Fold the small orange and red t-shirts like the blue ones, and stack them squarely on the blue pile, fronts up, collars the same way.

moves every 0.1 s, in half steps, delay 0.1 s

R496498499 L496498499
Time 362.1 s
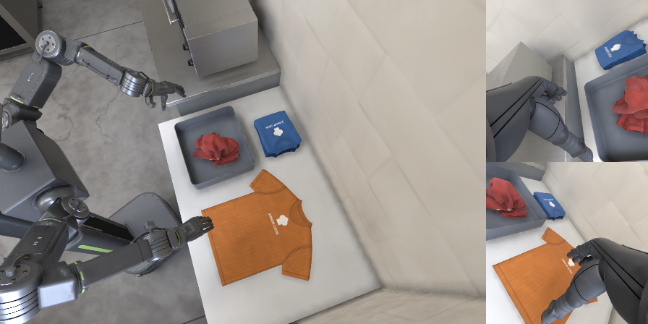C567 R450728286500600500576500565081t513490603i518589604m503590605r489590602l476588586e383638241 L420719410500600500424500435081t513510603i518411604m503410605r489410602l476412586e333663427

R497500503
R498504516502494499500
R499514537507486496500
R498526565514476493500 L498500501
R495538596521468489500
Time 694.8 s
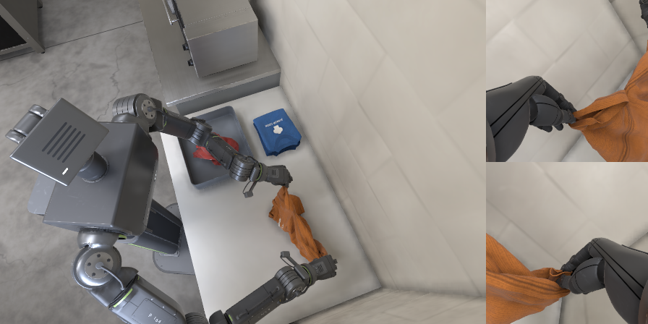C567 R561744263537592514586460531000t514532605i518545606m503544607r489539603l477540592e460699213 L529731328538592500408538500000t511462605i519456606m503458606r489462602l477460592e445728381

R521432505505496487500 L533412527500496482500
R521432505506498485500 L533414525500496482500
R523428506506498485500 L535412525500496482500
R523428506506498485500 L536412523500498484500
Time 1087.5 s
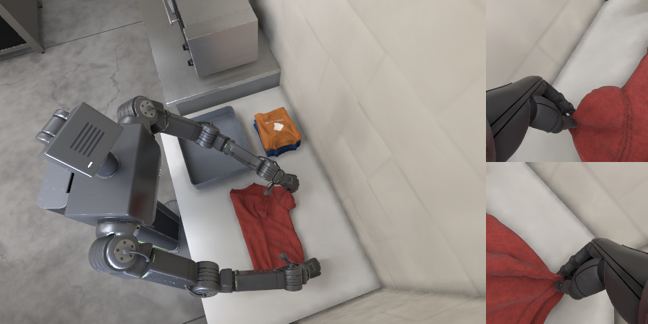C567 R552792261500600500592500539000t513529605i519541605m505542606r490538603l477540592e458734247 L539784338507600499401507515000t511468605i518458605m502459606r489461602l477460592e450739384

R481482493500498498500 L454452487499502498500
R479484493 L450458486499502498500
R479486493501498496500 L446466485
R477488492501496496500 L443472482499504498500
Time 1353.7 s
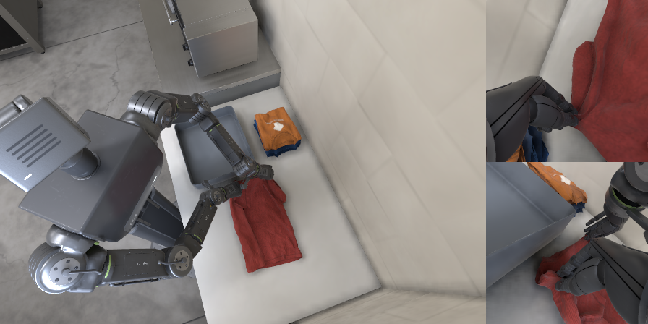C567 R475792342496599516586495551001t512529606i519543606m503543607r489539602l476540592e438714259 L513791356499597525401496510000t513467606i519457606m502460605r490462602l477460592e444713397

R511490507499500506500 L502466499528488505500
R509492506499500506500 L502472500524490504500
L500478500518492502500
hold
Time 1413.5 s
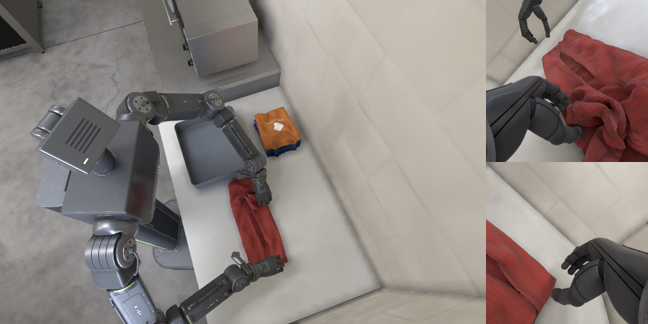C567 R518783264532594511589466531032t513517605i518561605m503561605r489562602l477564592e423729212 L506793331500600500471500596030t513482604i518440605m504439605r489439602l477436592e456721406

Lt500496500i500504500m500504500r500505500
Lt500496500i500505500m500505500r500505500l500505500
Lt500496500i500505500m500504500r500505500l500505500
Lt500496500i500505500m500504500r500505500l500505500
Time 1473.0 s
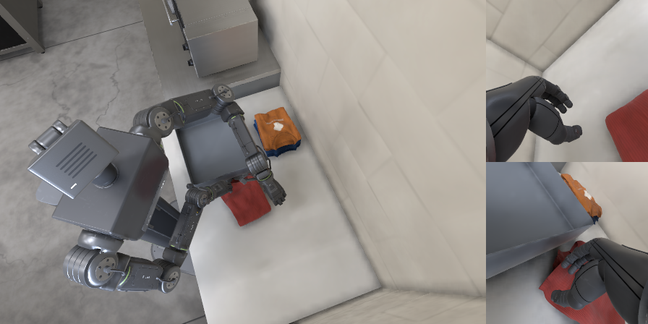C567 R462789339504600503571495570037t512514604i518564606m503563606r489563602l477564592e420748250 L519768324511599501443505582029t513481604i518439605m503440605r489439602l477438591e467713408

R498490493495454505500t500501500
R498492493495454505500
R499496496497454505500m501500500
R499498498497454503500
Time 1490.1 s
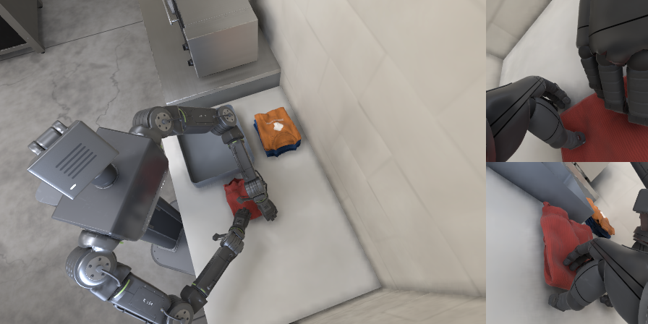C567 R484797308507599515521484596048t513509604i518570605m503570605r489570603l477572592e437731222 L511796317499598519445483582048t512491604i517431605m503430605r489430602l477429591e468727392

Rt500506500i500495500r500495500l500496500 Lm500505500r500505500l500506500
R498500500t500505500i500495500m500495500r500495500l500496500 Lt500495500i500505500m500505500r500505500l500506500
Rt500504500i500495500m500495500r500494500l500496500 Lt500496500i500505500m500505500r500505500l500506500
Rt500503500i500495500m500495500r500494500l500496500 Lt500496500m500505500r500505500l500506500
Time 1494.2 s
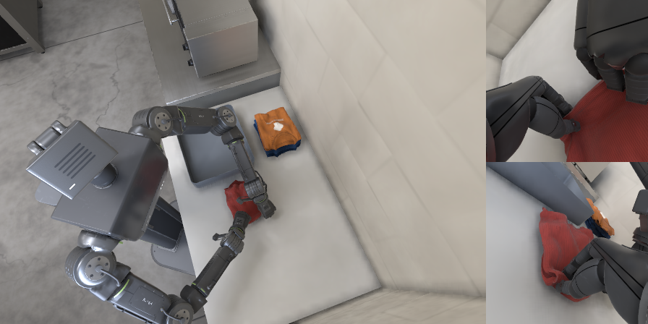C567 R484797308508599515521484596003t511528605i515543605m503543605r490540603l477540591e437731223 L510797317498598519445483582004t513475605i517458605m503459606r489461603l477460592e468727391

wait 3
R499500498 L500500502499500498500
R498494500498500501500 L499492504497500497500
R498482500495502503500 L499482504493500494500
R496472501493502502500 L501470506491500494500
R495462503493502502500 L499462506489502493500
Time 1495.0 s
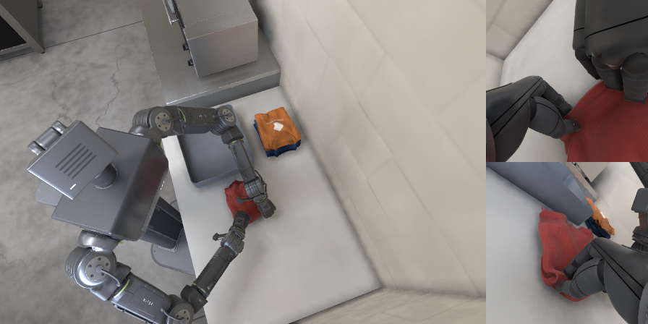C567 R484796308507599514521485597003t511528605i515543605m503543605r490539603l477540591e438731222 L510796317499598518445485582003t513475605i517458605m503459606r489461603l477460592e467727392

R495458503494500501500r500497498 L496458507489502493500
R495456505494500501500 L497456505489502493500
R495458503494500501500 L497458505489500493500
R497464503 L499462504489500493500
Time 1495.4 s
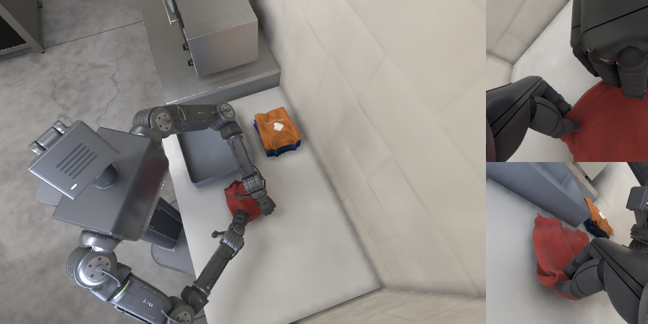C567 R484790308507599511522488597002t511528605i515543605m503543605r489539602l477540591e439730221 L510790318503599513445491583003t513474605i517458605m503459607r489461603l477460592e466725397

R498472501496500501500 L499470504
R498482501
L498490501499500498500
hold
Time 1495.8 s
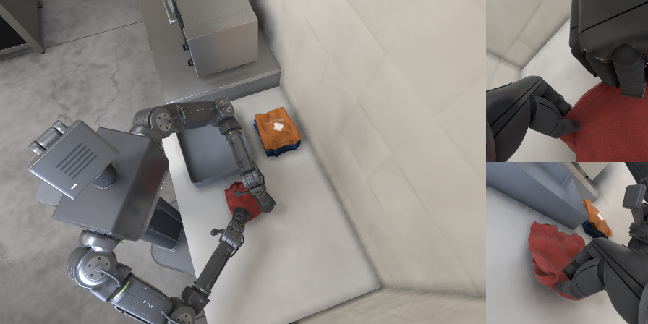C567 R484785309506599508522491597002t510528605i515543605m503543605r489539602l477540591e440729221 L511785318506600508445496583003t513474605i517458605m503459607r489461603l477460592e465723400

hold
hold
R495488503 L495488503498502500500
R492476506 L494476509499502498500
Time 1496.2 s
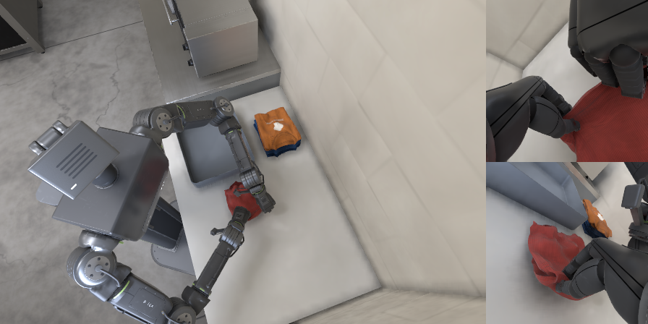C567 R484785309506600508522491597002t510528605i515543605m503543605r489539602l477540591e440728221 L510785318506599508445497583003t513474605i517458605m503459607r489461603l477460592e465723400

R489458512 L490458514497502495500
R488446516498500501500 L489446520495502495500
R489436520 L488436522493502494500e496460540
R490432522496500501500 L490432524493502494500
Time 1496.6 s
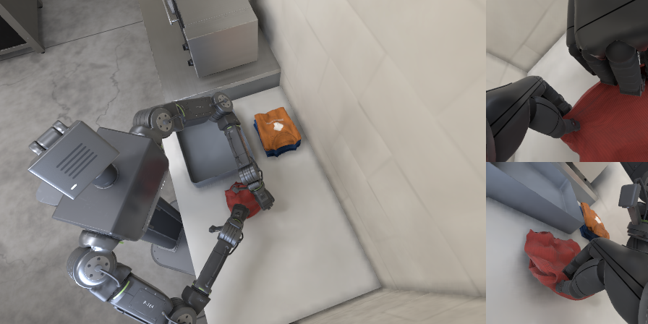C567 R483779311506600507522492597002t510528605i515543605m503543605r489539602l477540591e441728221 L509779320509599506446500584003t513474605i517458605m503459607r489461603l477460592e464720403

R494430523 L494430523493502494500
R499428522 L499428522493502494500
R503428519498502500500 L505428522494502492500
R508430518 L512428519492504492500
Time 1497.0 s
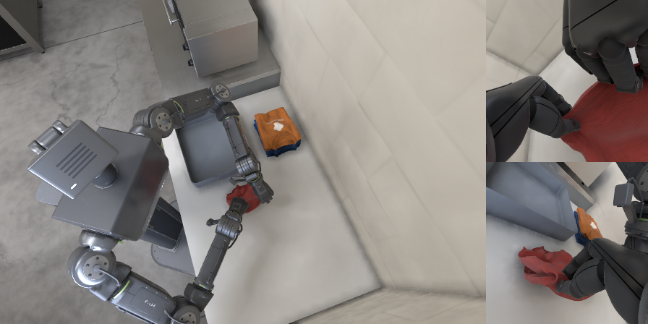C567 R482768314506600506522493597002t510528605i515543605m503543605r489539602l477540591e444725222 L509768323512599502447505584003t513474605i517458605m503459607r489461603l477460592e463714410

R516432518498504500500 L518432519492506490500
R524436518500506498500 L526434519492506490500
R530438520 L533438518494506490500
R536442521502506499500 L538442520494506490500
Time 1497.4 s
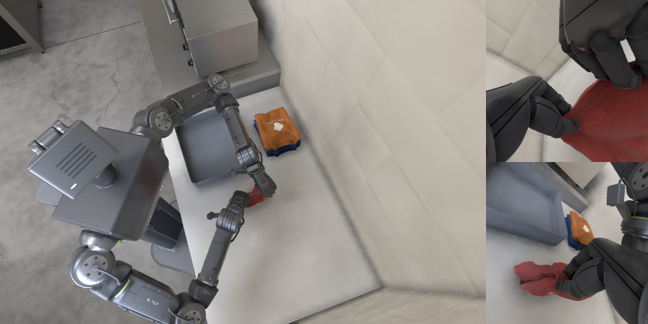C567 R486757318506600505524494597002t510528605i515543605m503543605r489539602l477540591e450721225 L513757327517598497450512586003t513474605i517458605m503459607r489461603l477460592e463706415

R539446524502506499500 L544446521494506490500
R543450525502506499500 L548448522494506492500
R547454528503506497500 L552454523494506490500
R551460527501506496500 L554460524494508490500
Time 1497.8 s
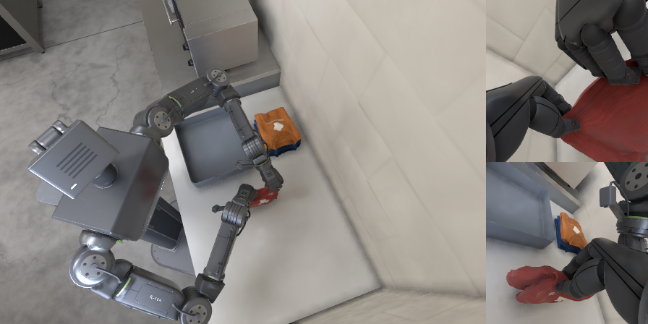C567 R492749321507600506527493596002t510528605i515543605m503543605r489539602l477540591e454719228 L519750330521598494453516587003t513474605i517458605m503459607r489461603l477460592e463702417

R555468528500508498500 L558468523496510493500
R557474528500510498500 L561472521497510495500
R561478529500512498500 L565478520499512498500
R563482528500514498500 L566480518499512498500
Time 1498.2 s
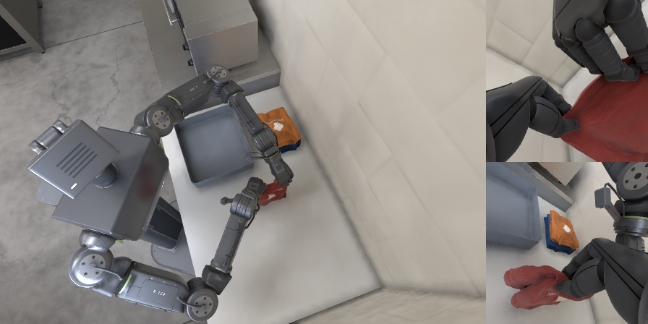C567 R501745326508600506530492595002t510528605i515543605m503543605r489539602l477540591e459715234 L528745333524597491458519589003t513474605i517458605m503459607r489461603l477460592e465698418

R566484526500514498500 L568482517499512498500
R566486526502512500500 L568484515499512498500
R566488524502512500500 L569488513500510500500
R564490524500512498500 L567490510500510500500
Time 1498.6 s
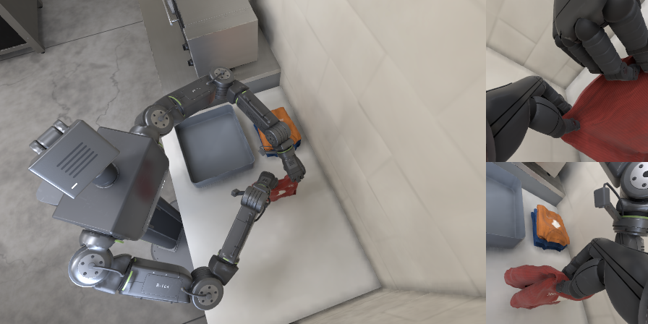C567 R511742330508599505536492593002t510528605i515543605m503543605r489539602l477540591e463712242 L539742336524596488464520591003t513474605i517458605m503459607r489461603l477460592e469698415

R555494520500510498500e521472540 L558492508500510500500
R542496514500508498500e518472529 L544494507
R525498506e514476518
R512498503 L510496500500502498500
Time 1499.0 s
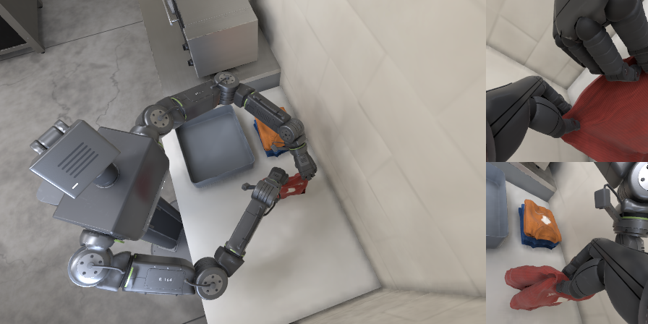C567 R520742334509599505541492591002t510528605i515543605m503543605r489539602l477540591e466708248 L548742338522597487468520593003t513474605i517458605m503459607r489461603l477460592e473700410

hold
hold
hold
hold
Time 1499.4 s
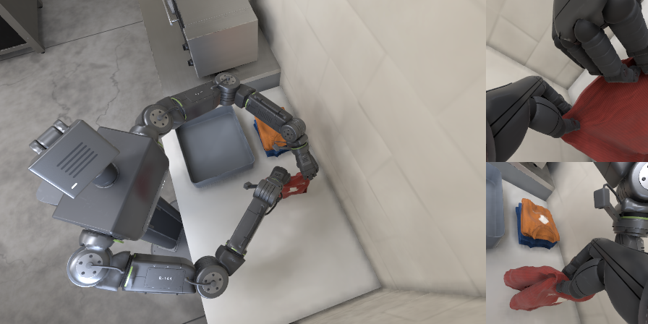C567 R521741334509599505542491591002t510528605i515543605m503543605r489539602l477540591e467707249 L549741338523596487469520593003t513474605i517458605m503459607r489461603l477460592e474700409

R497500497
hold
L499498498
R497498495 L497498495 B500500501
R496498491500502500500 L498498489 B500501503
R496498484 L498498483500502500500 B501502505
R495498478500504500500 L497498477 B501504506
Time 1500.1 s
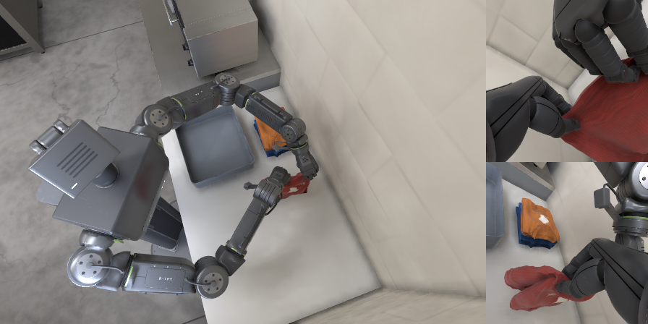C567 R521742334509599505541491591002t510528605i515543605m503543605r489539602l477540591e467707249 L549742338523596487468520593003t513474605i517458605m503459607r489461603l477460592e474700409

R495498472500504500500 L497498470500504500500 B501504508
R496498466500506500500 L497498462500506500500 B501505510
R493498459500506500500 L494498455500506498500 B502506512
R493498455500506500500 L494498447500506498500e523504473 B502507513
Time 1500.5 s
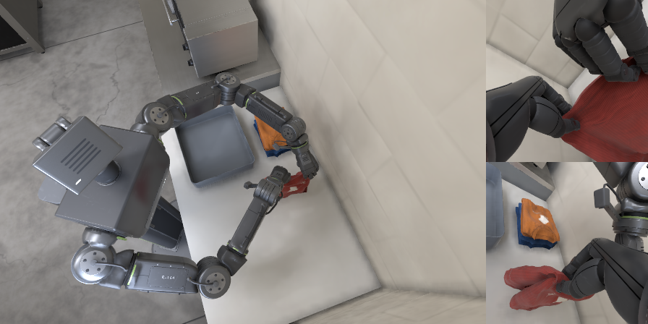C567 R522742335509599505541491591002t510528605i515543605m503543605r489539602l477540591e468707249 L549742339523597487468520593003t513474605i517458605m503459607r489461603l477460592e474701410

R494500449500508500500 L496498441500508498500 B502507514
R493498445500508500500 L495498435500508500500 B502508516
R492498438500510500500 L493496428500510500500 B502509518
R491498434500510500500 L492498424500510500500 B502509519
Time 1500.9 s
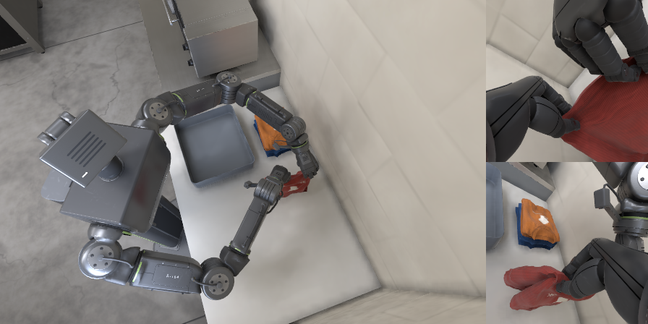C567 R522742335509599505541491591002t510528605i515543605m503543605r489539602l477540591e471709248 L550742339523596488468520593003t513474605i517458605m503459607r489461603l477460592e475702412

R490498430500510500500 L492498422500510500500 B502509520
R489498425500510500500 L494496416500510500500 B503510521
R491498420500512500500 L493498410500512500500 B503511522
R491498418500512502500 L494498408500512500500 B503512523
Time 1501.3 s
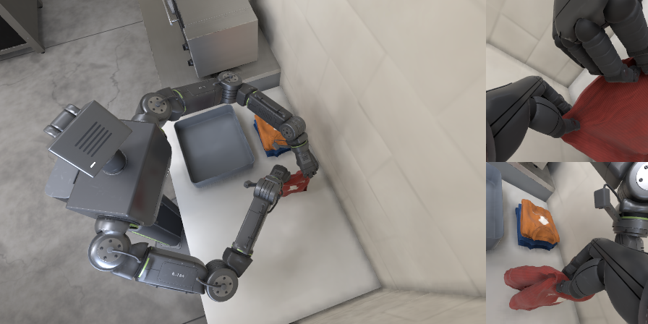C567 R521741336510599505541491591002t510528605i515543605m503543605r489539602l477540591e474710247 L549742340523597488468519593003t513474605i517458605m503459607r489461603l477460592e476703414

R492500416500514502500 L493498404500512498500 B503512524
R488500415500512502500 L491496401499512498500 B503512525
R488500413500514500500 L490498399499514498500e538504437 B503512525
R489498409500514500500 L491498395500514500500 B503513526
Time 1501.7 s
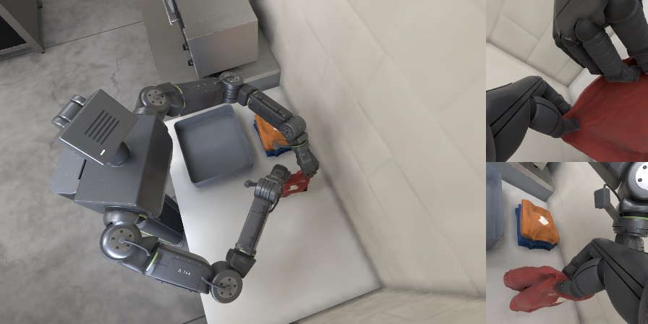C567 R522742336509599505541491591002t510528605i515543605m503543605r489539602l477540591e477711246 L550742340523597488467519592003t513474605i517458605m503459607r489461603l477460592e477705415

R490498407500514500500e467492424 L493498395500514500500 B503513526
R489498409500514500500 L493498395500514500500 B503513526
R489498409498514500500 L492496397500514498500 B503513526
R489498409498514500500 L491496395500514498500 B503513526
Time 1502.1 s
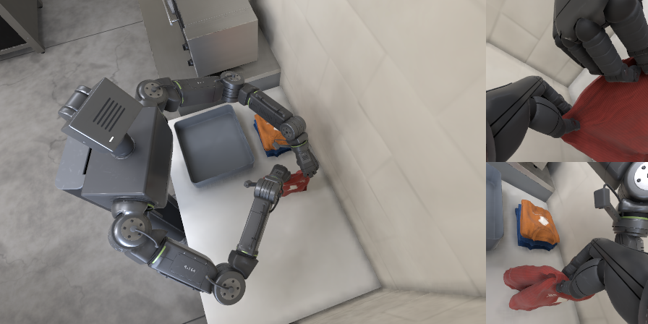C567 R522741336510599506541491591002t510528605i515543605m503543605r489539602l477540591e479710245 L550742340523597488467520592003t513474605i517458605m503459607r489461603l477460592e478706416

R489500409498514501500 L490498397500514498500 B503512526
R489500411500512502500 L492498397498514500500 B503512525
R491500411500512502500 L492498399500512500500 B503512525
R490498413500512500500 L493498402500512500500 B503512524
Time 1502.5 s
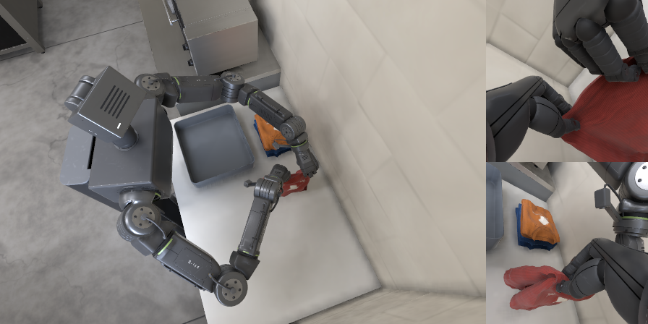C567 R522742336510599505541491591002t510528605i515543605m503543605r489539602l477540591e480709244 L549742340523597488468519593003t513474605i517458605m503459607r489461603l477460592e478706416

R489498417500512500500 L492498405500512498500 B503512524
R491498420500512500500 L491498409499512498500 B503511523
R490498423500512500500 L492498414499512498500 B503511522
R491498428500512500500 L493498418500510500500e520490437 B502510520
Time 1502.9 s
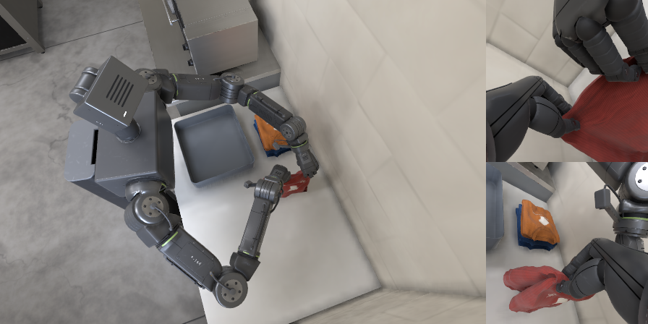C567 R522741336510599505540491591002t510528605i515543605m503543605r489539602l477540591e480706243 L550742340523597488468519593003t513474605i517458605m503459607r489461603l477460592e477706415

R492500432500512502500 L492498422500510500500 B502510519
R492498438500510502500 L493496428500510500500 B502508518
R491500442500510502500 L492496432500510498500 B502508517
R492500447498508500500 L494498439500508500500 B502507515
